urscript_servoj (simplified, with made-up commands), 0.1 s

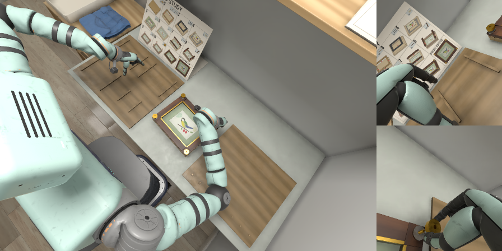R joints 49 35 -42 101 62 -126 124, 541 -176 77, -1 0 -100, 86 -52 0, 11, tips 13 22 104, 13 54 105, 6 38 52. L joints 80 94 -86 130 69 -54 77, 449 289 159, 0 0 -100, -98 18 0, 60, tips 13 10 103, 13 -89 104, 5 -36 62. Torso joints 250. Base. Camera 183 -228 871, 31 18 -93, 68 -73 8
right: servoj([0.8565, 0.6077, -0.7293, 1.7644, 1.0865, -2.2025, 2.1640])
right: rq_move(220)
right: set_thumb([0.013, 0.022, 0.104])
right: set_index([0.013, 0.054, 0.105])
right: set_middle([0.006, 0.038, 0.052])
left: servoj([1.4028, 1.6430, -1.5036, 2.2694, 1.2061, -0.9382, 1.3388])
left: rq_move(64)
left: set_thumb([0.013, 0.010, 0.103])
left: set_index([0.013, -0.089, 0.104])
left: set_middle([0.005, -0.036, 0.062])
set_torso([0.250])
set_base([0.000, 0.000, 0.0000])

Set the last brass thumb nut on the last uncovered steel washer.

right: servoj([0.8594, 0.6003, -0.7428, 1.7577, 1.0793, -2.1943, 2.1718])
right: rq_move(255)
right: set_thumb([0.014, 0.033, 0.101])
right: set_index([0.015, 0.044, 0.102])
left: servoj([1.4037, 1.6445, -1.5029, 2.2709, 1.2071, -0.9382, 1.3386])
left: set_thumb([0.014, 0.010, 0.104])
left: set_index([0.013, -0.089, 0.103])
left: set_middle([0.005, -0.036, 0.063])
